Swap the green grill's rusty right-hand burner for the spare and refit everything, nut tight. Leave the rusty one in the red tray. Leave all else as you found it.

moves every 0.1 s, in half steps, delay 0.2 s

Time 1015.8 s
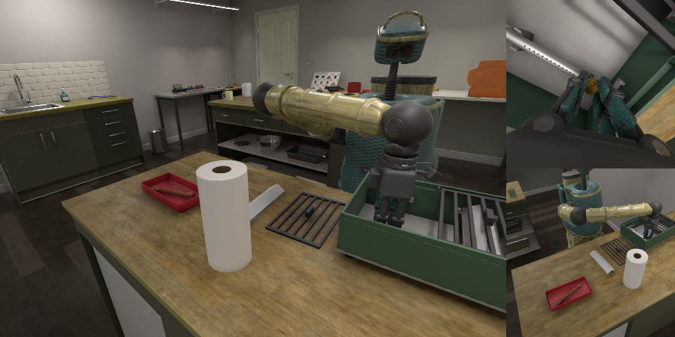C523 R572590370500600500440500420021e515531475

R500500500500606500500
R499500498500606500500
R499500498500606500500
R499500498500606500500
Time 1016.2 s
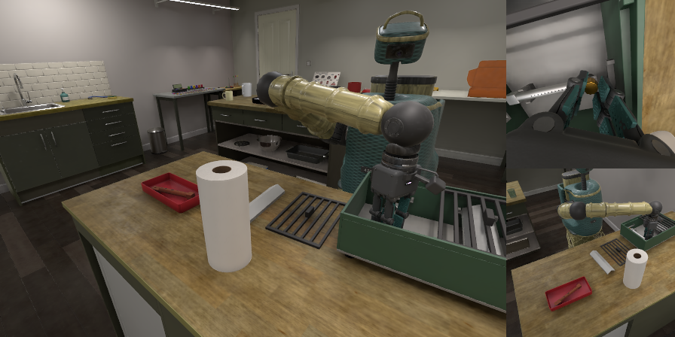C523 R572590370500600500401500485021e519524476

R499500498500604500500
R499500498500604500500
R499500498500606500500
R499500498500606500500
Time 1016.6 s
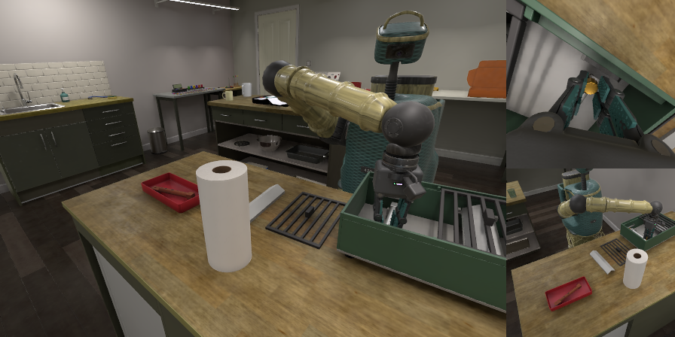C523 R572590370500600501419500559021e525515477

R497500499498606501500
R497500499498606501500
R497500499498604501500
R497502499498604501500
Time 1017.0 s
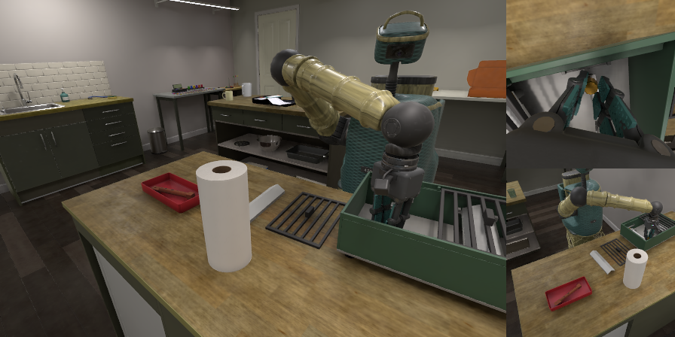C523 R572590370501600501485499599021e533507479

R497502499498604501500
R497500499499586503500
R497500499499562503500
R497500499499534503500
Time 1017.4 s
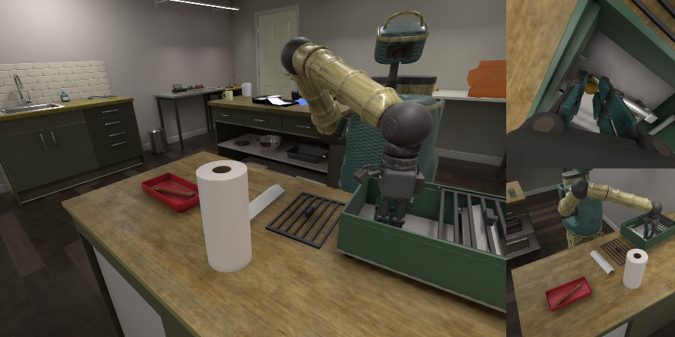C523 R572590370501600500554499584021e542499480

R497500499501512502500
hold
hold
hold
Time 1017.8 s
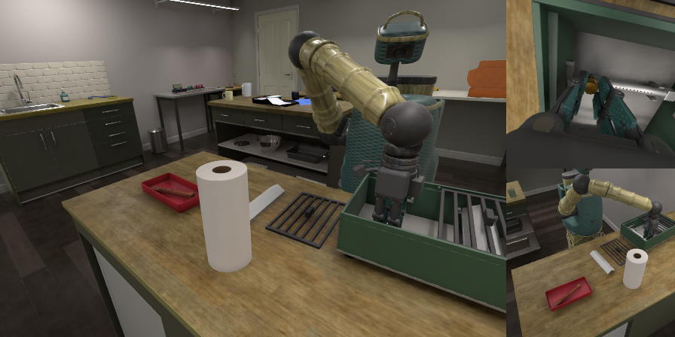C523 R572590370501600500567499574021e545497480

R498500501499500503513
hold
R502500499500498500500
hold
R502500499500488500500
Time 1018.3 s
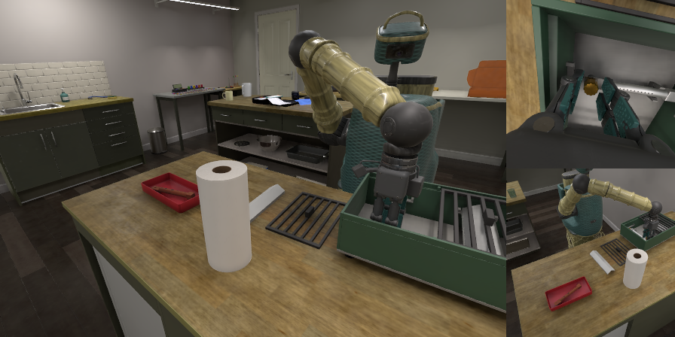C523 R572590370500600500567500574034e545497480

R501500502501466502500
R501500502501440502500
R500502500500416500500
R498502501502400499500
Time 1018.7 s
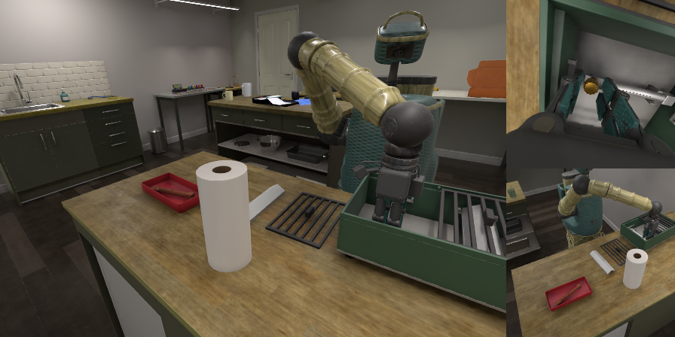C523 R572590370500600500547500588034e542500480

R500500500502396499500e453538495
R502500499500394500500
R503500501500394500500
R500502500500396500500
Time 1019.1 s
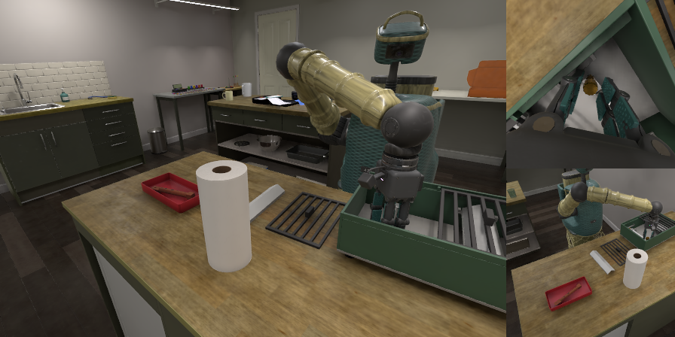C523 R572590370500600500473500596034e532508479

R500500500500396500500
R501500502500394500500
R500500500500394500500
R500502500500394500500
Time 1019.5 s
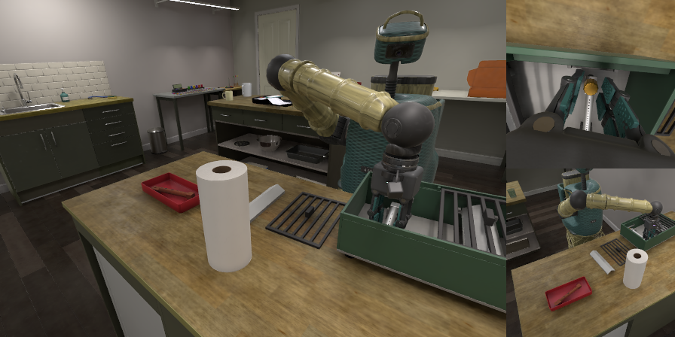C523 R572590370500600500413500549034e523517477

R502500499500394500500
R502500499500396500500
R500502500502396499500
R500500500500394500500
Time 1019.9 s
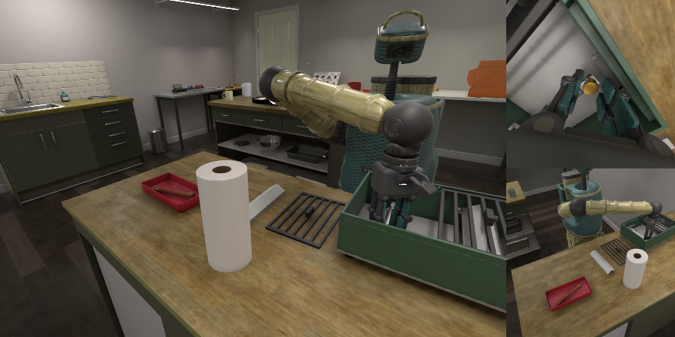C523 R572590370500600500404500474034e518526476

R501500502500394500500
R501502502501394502500
R502500499500394500500
R500500500500394500500
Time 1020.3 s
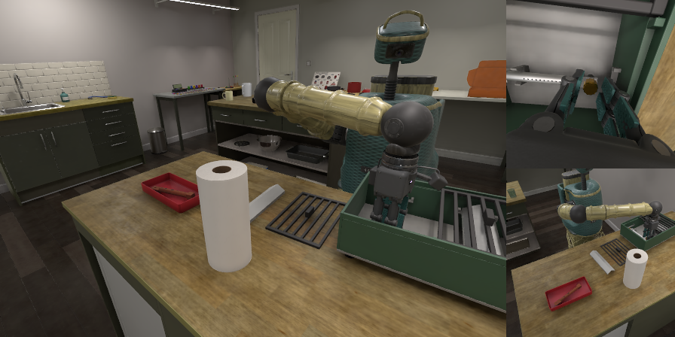C523 R572590370500600500451500413034e514533474

R500500500500396500500
R500500500500396500500
R502500499500394500500
R500500500500394500500
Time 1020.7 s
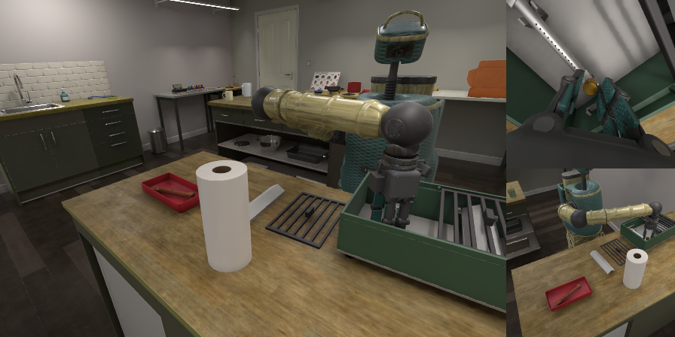C523 R572590370500600500517500401034e512540472

R500500500500394500500
R500500500498394501500
R500500500498394501500
R501500502500404500500
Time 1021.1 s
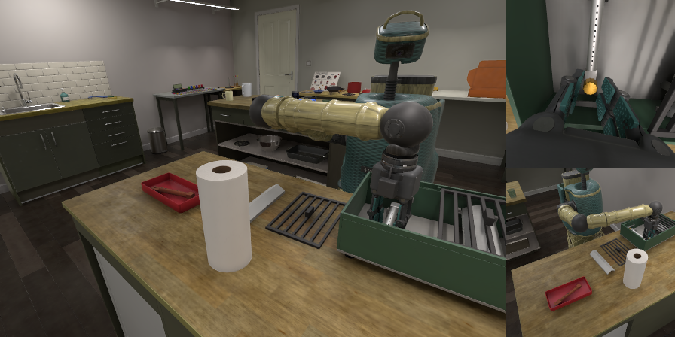C523 R571590370500600500582500442034e510546471

R502500499500426500500
R502500499500452500500
R502500499500478500500
R500500500
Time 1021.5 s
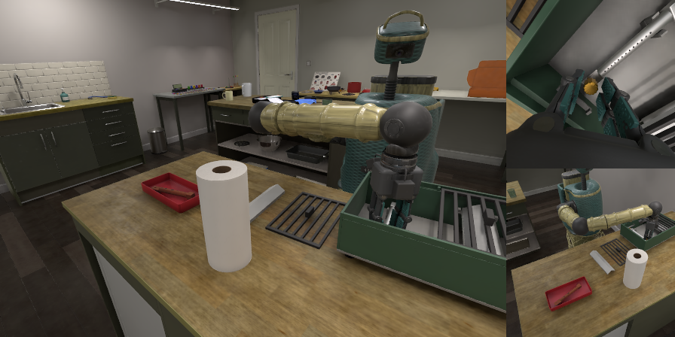C523 R572590370501600500600499505034e509550470

hold
R501500502500500500500
hold
hold
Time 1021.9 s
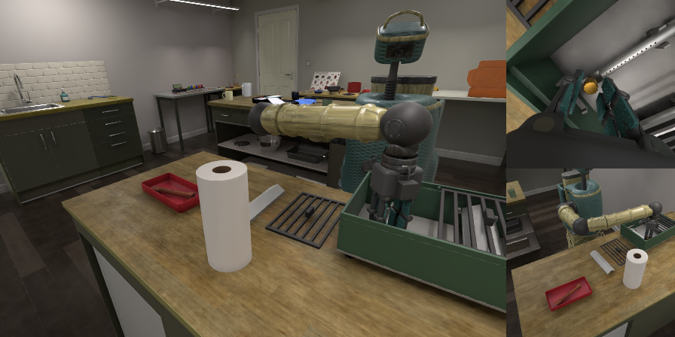C523 R572590370501600500600499507034e509550470

hold
R500500500501500502466
hold
R500500500500500500500
hold
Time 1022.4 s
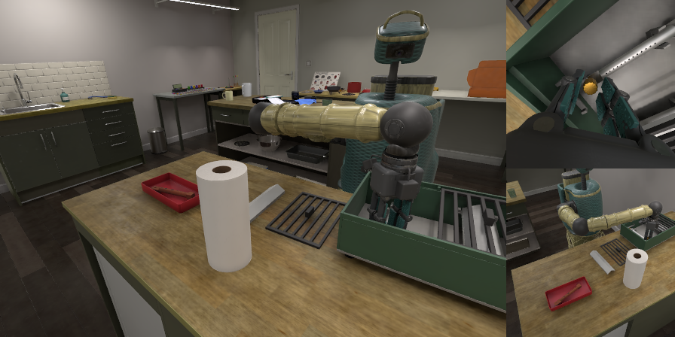C523 R571590370500600500600500507021e510550470

R500500500500510500500
R500500500500534500500
R500500500500560500500
R500500500500584500500e504486502
